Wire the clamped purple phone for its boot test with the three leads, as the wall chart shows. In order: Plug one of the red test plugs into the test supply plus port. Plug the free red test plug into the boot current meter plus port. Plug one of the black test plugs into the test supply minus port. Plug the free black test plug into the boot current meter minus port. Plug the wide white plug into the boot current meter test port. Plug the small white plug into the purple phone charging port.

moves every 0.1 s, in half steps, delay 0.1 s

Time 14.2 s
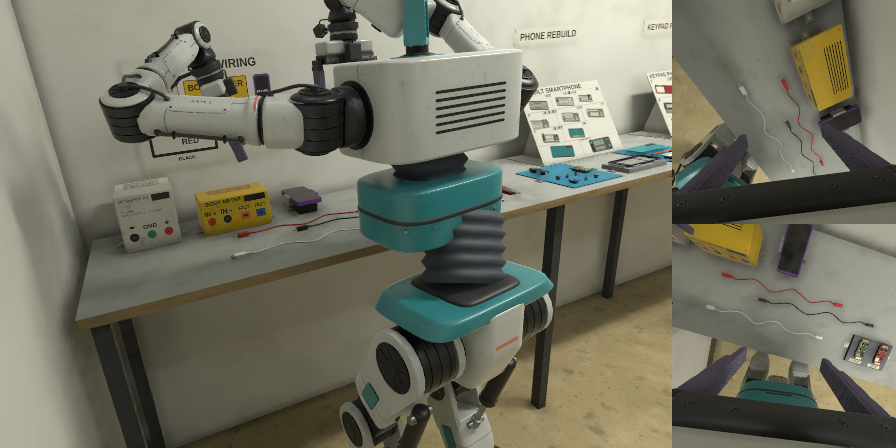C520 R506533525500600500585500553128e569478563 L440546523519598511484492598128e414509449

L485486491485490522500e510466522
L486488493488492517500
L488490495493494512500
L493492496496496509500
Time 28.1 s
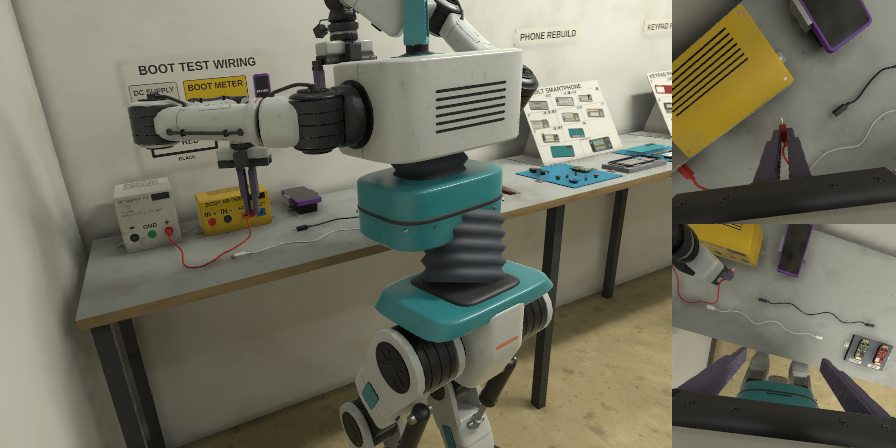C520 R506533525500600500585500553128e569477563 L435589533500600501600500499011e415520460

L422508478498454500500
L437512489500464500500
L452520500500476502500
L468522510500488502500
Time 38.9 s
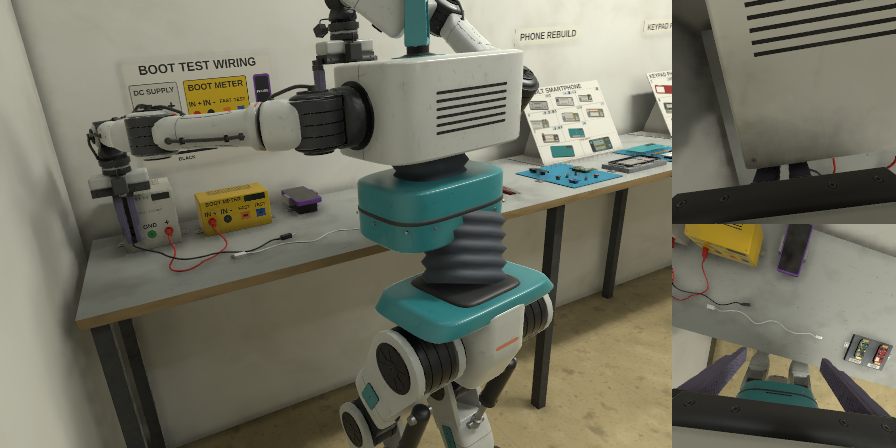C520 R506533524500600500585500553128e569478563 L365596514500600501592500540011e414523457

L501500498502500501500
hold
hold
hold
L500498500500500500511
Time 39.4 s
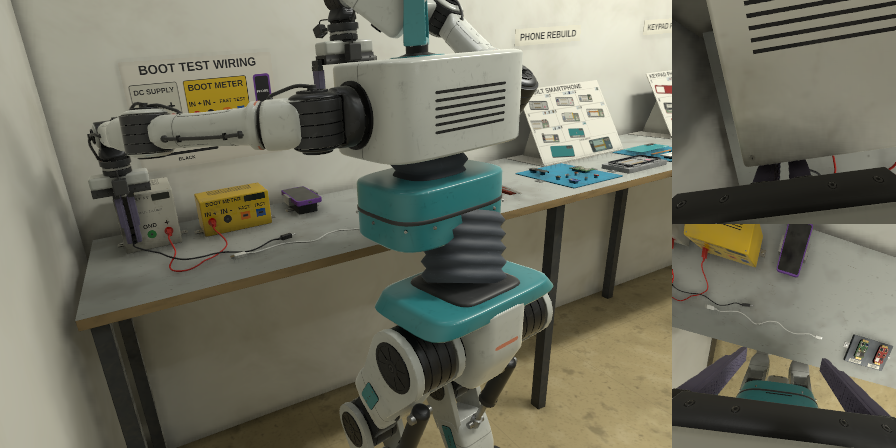C520 R506533525500600500585500552128e569478563 L365596514499600502592500540011e414523455

hold
L500498500
hold
hold
hold
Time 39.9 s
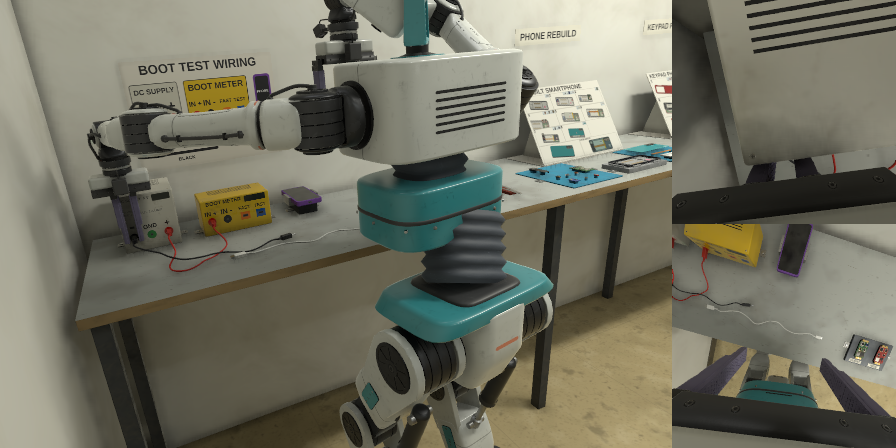C520 R506533525500600500585500553128e569478563 L365596514499600502592500540022e414523455

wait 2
L501482498
L508464492
L532460480500508500500
L556468469500518500500
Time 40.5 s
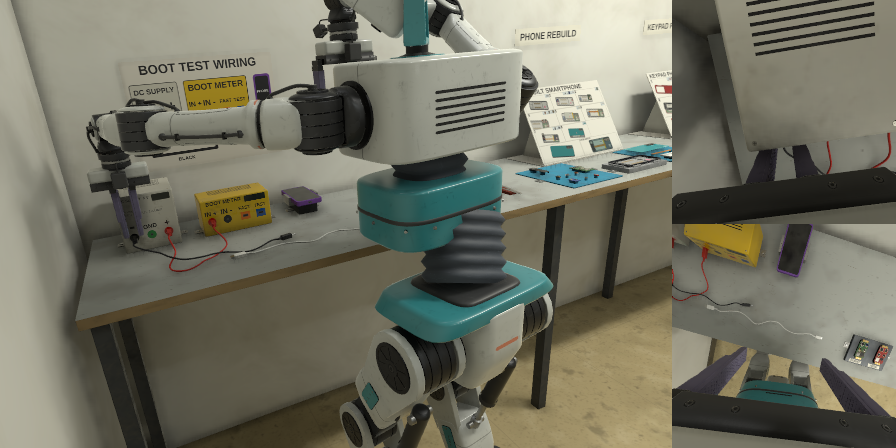C520 R506533525500600500585500553128e569478563 L367591513499600502592500539022e413521453

L567482479500532498500
L574494498498544499500
L594500514498550499500
L614500517500550498500e500494484
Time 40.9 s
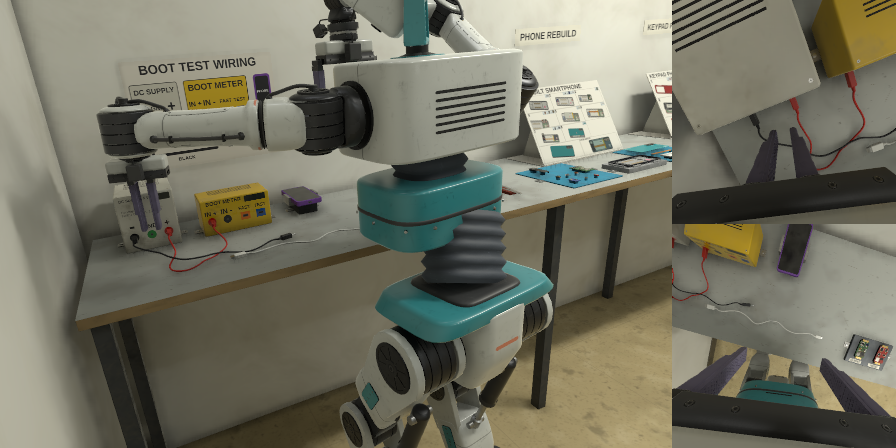C520 R506533525500600500585500553128e569478563 L386587511499600501600501508022e412520439

L620500517500548498500
L622498519500550498500
L620500519498550499500
L614500519498550499500
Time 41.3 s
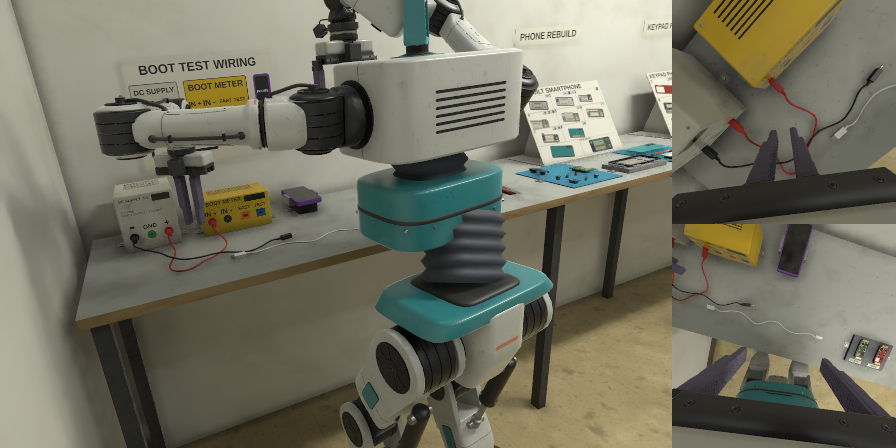C520 R506533525500600500585500553128e569478563 L412587515499600501595501470022e412519439

L601502516499554496500
L590504513499554496500e502496532
L599510516500546498500e502496541
L612516519500536500500e506498556
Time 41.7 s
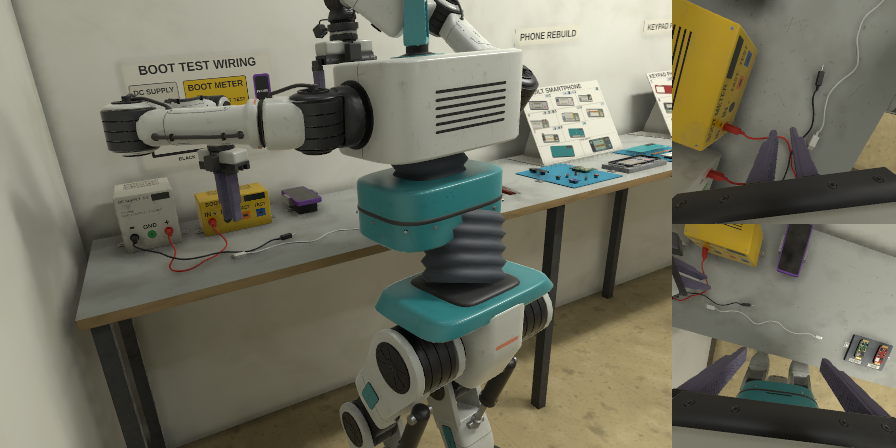C520 R506533525500600500585500553128e569477563 L434588518500600500577500436022e412519446

L610520518500530500500e506504558
Re500506500 L597520515500528498500e511506559
L577518512500524498500
L553516507500518498500
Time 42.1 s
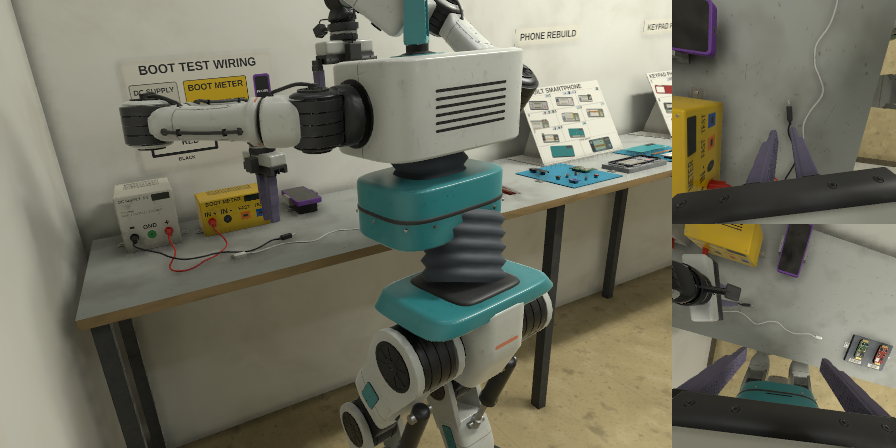C520 R506533525500600500585500553128e569478563 L456592522499600500561500421022e415519459

L528506503500510498500
L508502500
hold
hold
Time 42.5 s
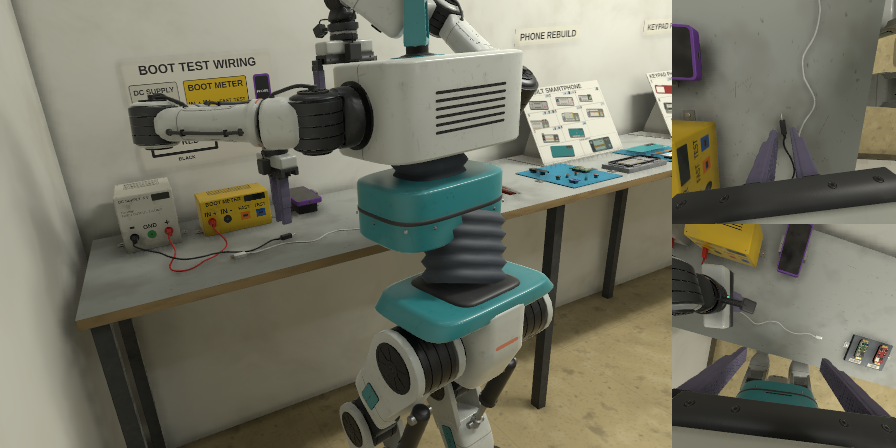C520 R506533525500600500585500553128e569478563 L459593522500600500557500418022e415520462

hold
L498518500
L496536501
L498542500
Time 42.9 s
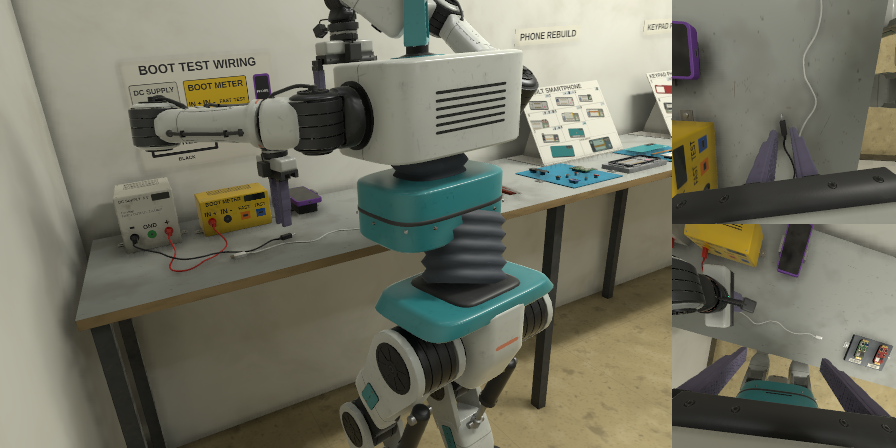C520 R506533525500600500585500553128e569478563 L459597522500600499557499418022e415522462

L498540500
L498530500
L500518500
L500508500
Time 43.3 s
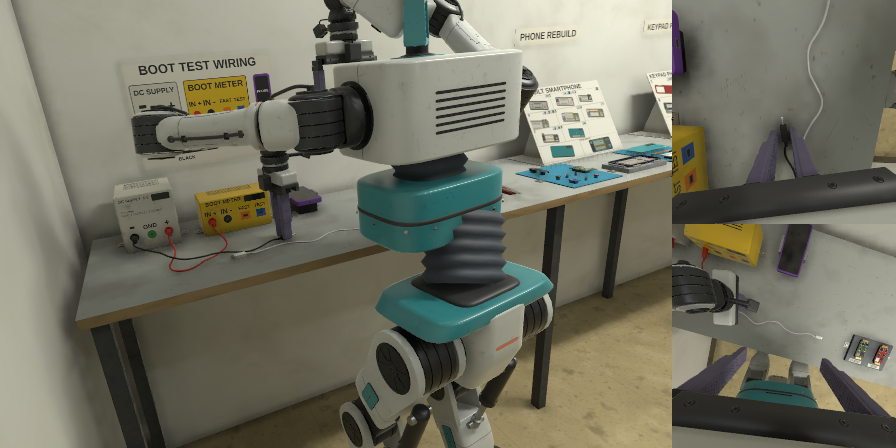C520 R506533525500600500585500553128e569478563 L459603522500600500557500418022e415525462

L500502500
hold
L500500500502500500478
hold
hold
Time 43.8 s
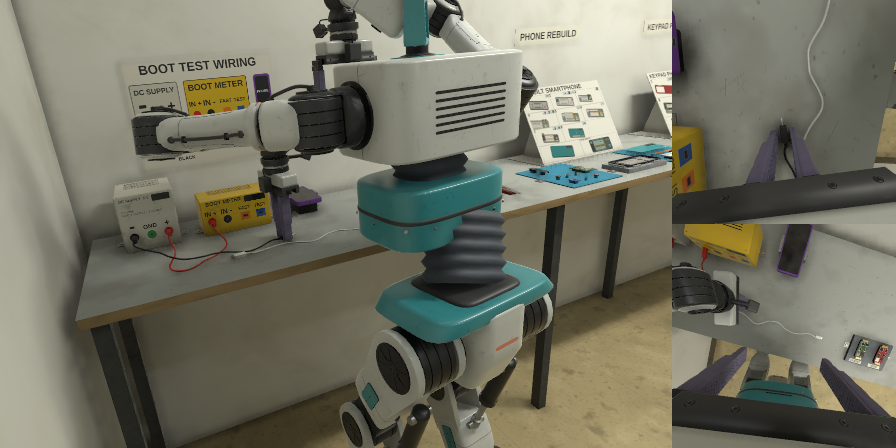C520 R506533525500600500585500553128e569478563 L459604522500600500557500418022e415525461

hold
hold
hold
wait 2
L494470501500496500500
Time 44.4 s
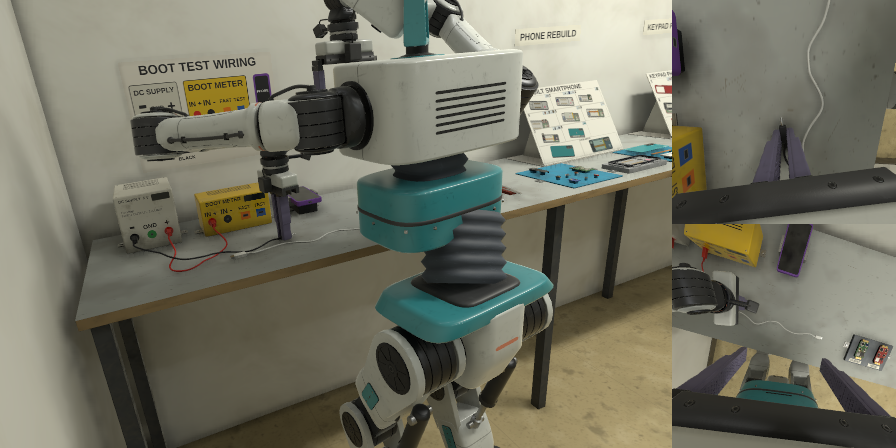C520 R506533525500600500585500553128e569478563 L459604522500600500557500418011e415525461

L486442503500490500500
L475448506498476500500e498470490
L465470509498460500500
L459486510500448500500
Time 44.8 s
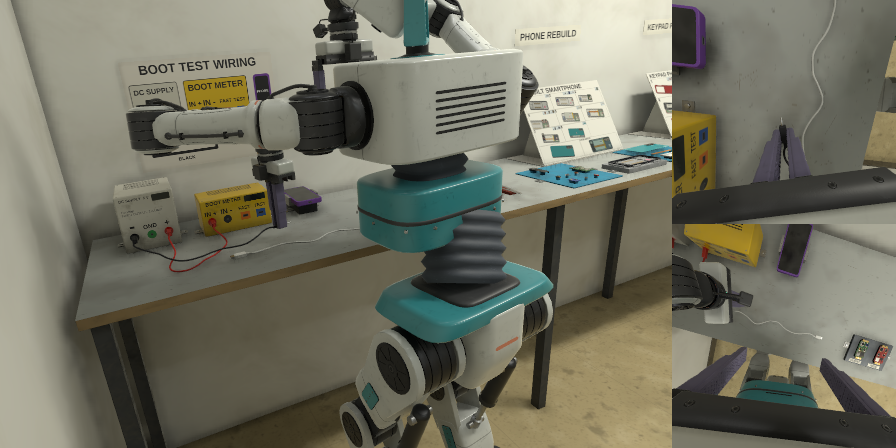C520 R506533525500600500585500553128e569478563 L456595523500600501565500424011e415521460

L455494511500440500500
L451498512500438500500
L446498514500440500500
L444496514500440500500
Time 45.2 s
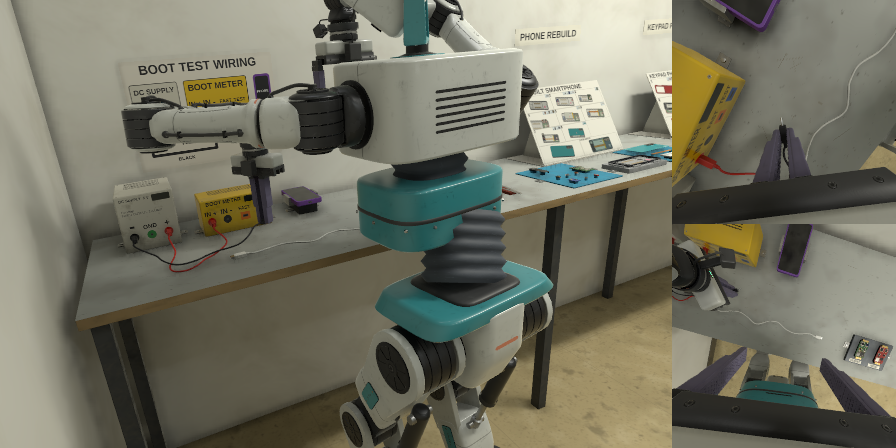C520 R506533525500600500585500553128e569478563 L444593526500600500593500465011e414521457

L444494514500438502500e499496494
Re500496500 L451496512500438502500e500492498
L460498512500440500500e500496502
L460502514500448500500e501502506
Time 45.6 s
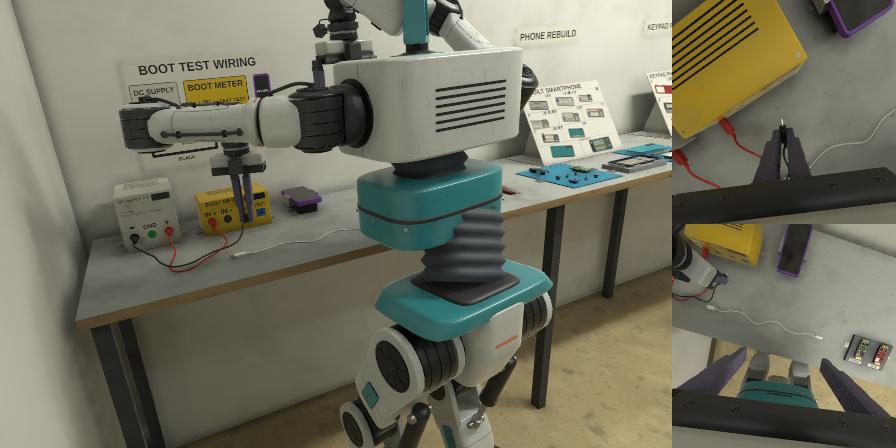C520 R506533525500600500585500552128e569477563 L434592528500600500600500506011e414520456

L456506515500460500500e501502506
L457514519500474502500
L466520519500484502500
L480516511
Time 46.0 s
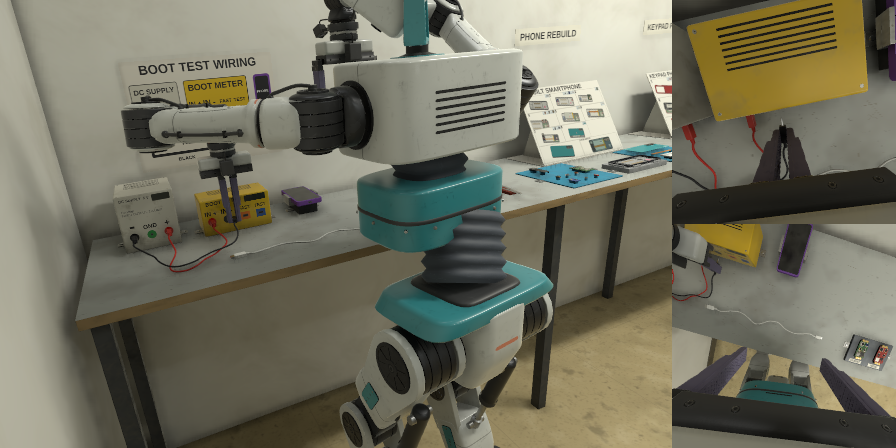C520 R506533525500600500585500553128e569478563 L424595533500600500592500538011e414521459

hold
hold
hold
L499498504502500500500
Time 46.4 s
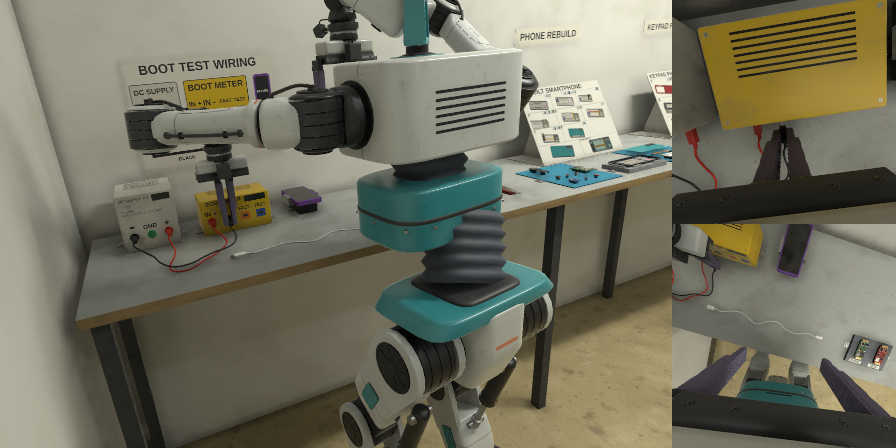C520 R506533525500600500585500553128e569478563 L422596533500600500592500540011e414521459

L498498509
L496498509
L497500511
L494502516
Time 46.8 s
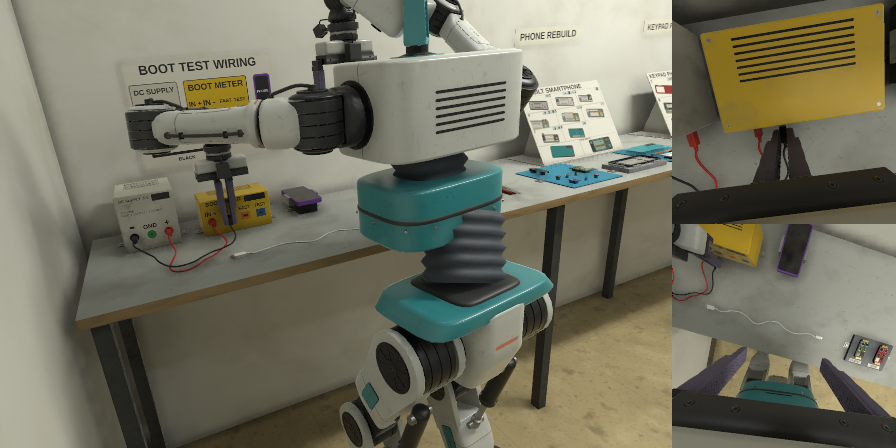C520 R506533525500600500585500553128e569478563 L421595535500600501592500540011e415522460

L491502521502500501500
L490500525
L490500525
L489500523505500503500
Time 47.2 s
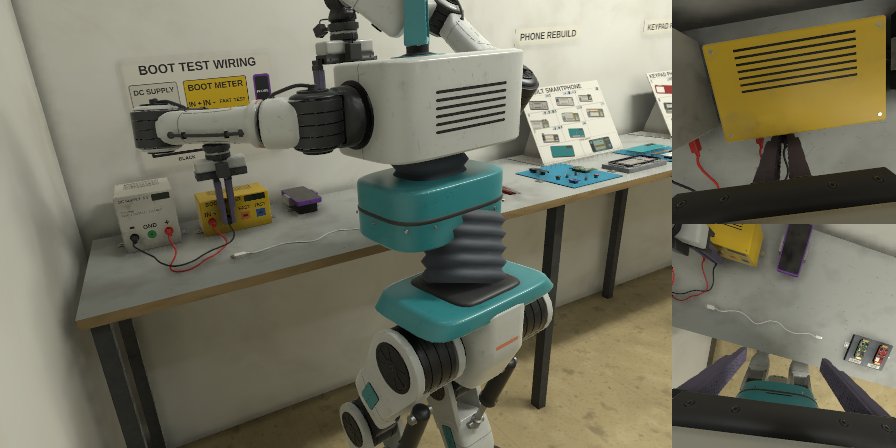C520 R506533524500600500585500553128e569478563 L420596538500600500592500540011e416522464

hold
L494500516
hold
L495500514
L498500507504500501500
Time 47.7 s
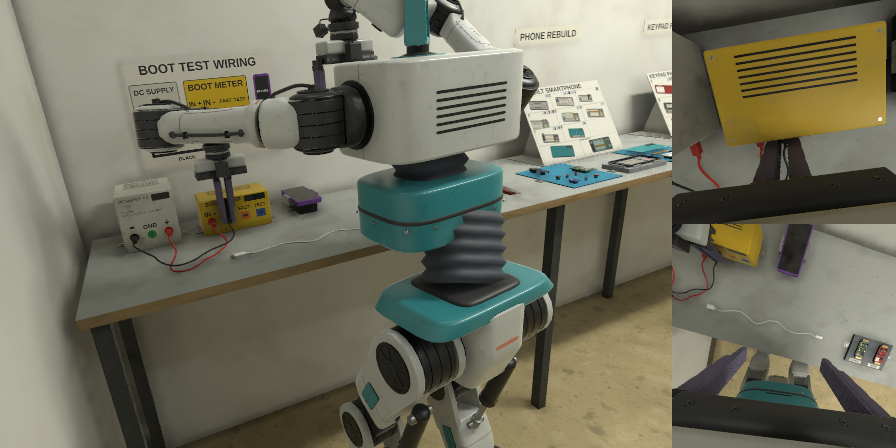C520 R506533524500600500585500553128e569478563 L420596539500600500592500540011e416522464

L502500500
L501500498
hold
hold
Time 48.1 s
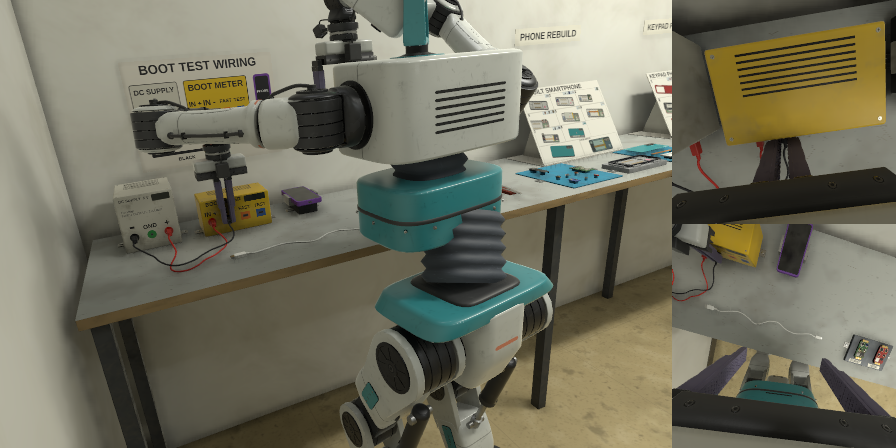C520 R506533525500600500585500552128e569478563 L420596539499600502592500540011e415522462

L502498500500500498511
L500498500
hold
hold
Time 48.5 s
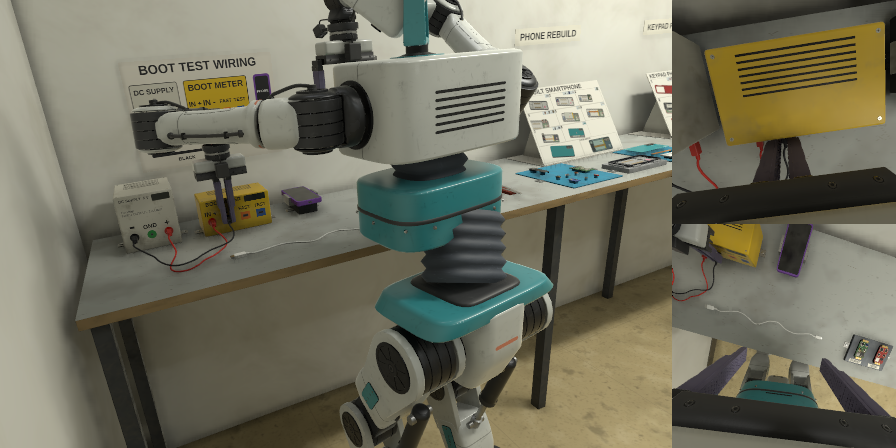C520 R506533525500600500585500553128e569478563 L420596538500600502592499540015e415522463

hold
L500500502
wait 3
L501482496
L505464486500498500500
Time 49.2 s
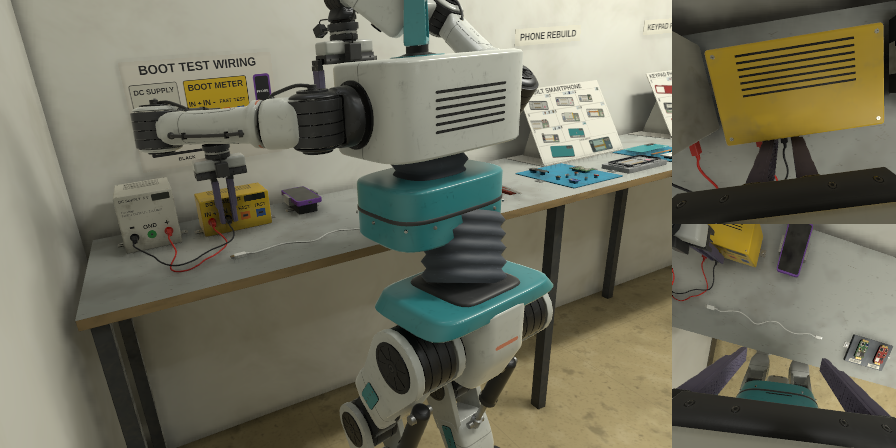C520 R506533525500600500585500553128e569478563 L420595538500600501592499540022e415522462

L517460461500490500500e491478465
L527470435498478500504e487480441
L524482440498462500500
L516494457498446500500
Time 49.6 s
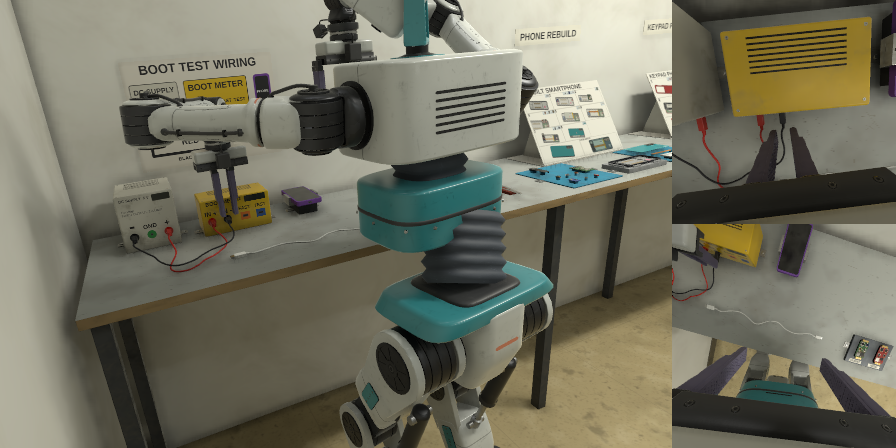C520 R506533525500600500585500553128e569478563 L424588529499600502586500551022e413518452

L513498468500438498500
L513500468500438498500
L514500464500438498500
L514500464500438498500
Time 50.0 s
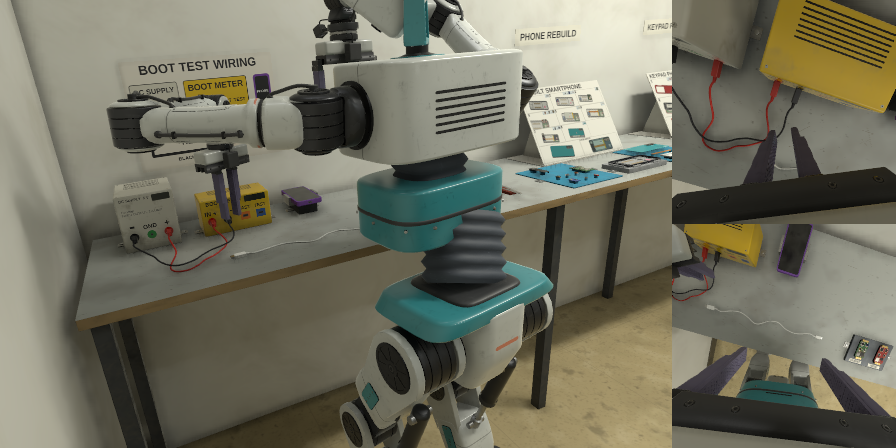C520 R506533525500600500585500553128e569478563 L427587522499600501559500581026e413518448

L514500464500438498500e500496473
L514502464498438499500e500496473
L515506461500438500500e500500469
L517512454500440500500e501506463
